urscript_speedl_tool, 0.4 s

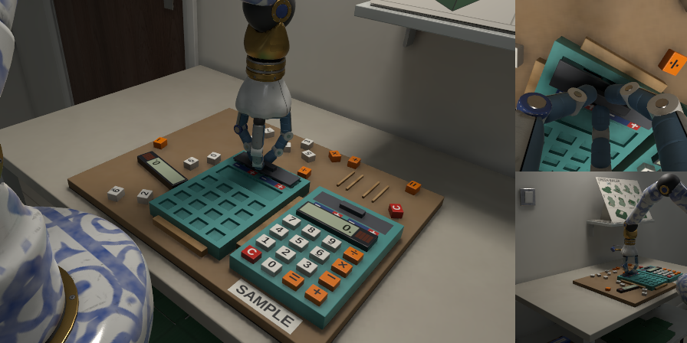R 23 389 638, 0 100 0, 77 0 -64, 11, tips 0 -14 146, 11 6 146, -12 7 146. Base. Camera 1252, 3 55 84, 100 -5 0

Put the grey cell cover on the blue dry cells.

speedl(in_tool([0.002, 0.004, 0.005, 0.00, 0.00, 0.00]), a=5)
rq_move(255)
set_thumb([0.000, 0.000, 0.000])
set_index([0.000, 0.000, 0.000])
set_middle([0.000, 0.000, 0.000])
set_base([0.000, 0.000, 0.000])
